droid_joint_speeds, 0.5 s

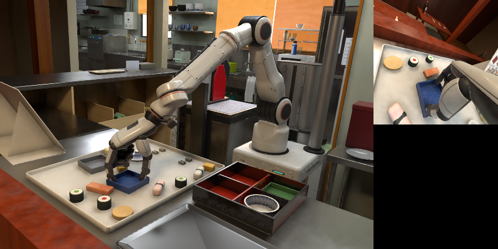R joints 11 24 102 -48 30 52, 705 -175 961, 0 -1 -100, 78 -63 1, 44, tips 21 22 176, 22 112 178, 9 62 106, -14 57 94, -30 56 85. Torso joints 531. Base. Camera 1295 524 1407, -75 -60 -28, -64 77 5

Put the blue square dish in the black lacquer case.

[0.00, -0.01, 0.02, -0.01, 0.00, 0.01, 0.34, -0.001, -0.045, -0.005, -0.002, 0.045, -0.006, 0.000, 0.000, 0.000, 0.000, 0.000, 0.000, 0.000, 0.000, 0.000, 0.000, 0.000, 0.000, 0.000]
